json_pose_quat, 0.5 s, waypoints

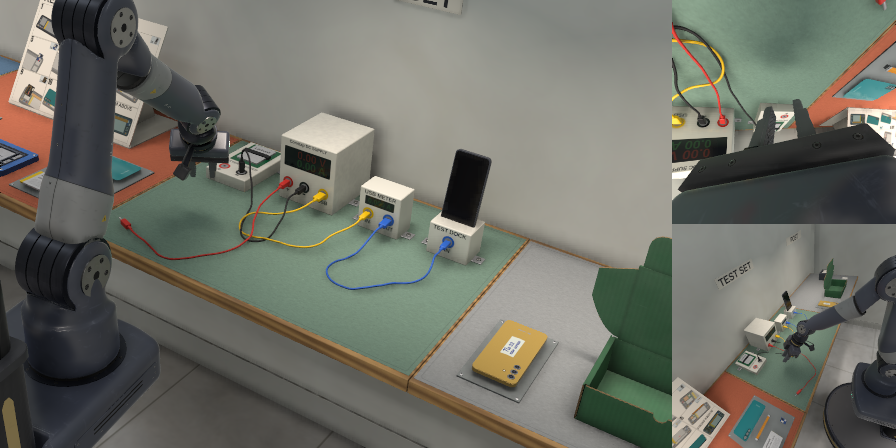R 537 46 113, 50 25 -83, -44 90 0, 28. Base. Camera -783 -755 910, 80 31 -51, 39 -92 7
{"arm": {"position": [0.537, 0.046, 0.113], "rotation": [0.283, -0.214, 0.933, 0.067], "gripper": 0.028}, "base": [0.000, 0.000, 0.000]}

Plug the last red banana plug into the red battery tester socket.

{"arm": {"position": [0.447, 0.140, 0.100], "rotation": [0.274, -0.436, 0.845, 0.141], "gripper": 0.031}}
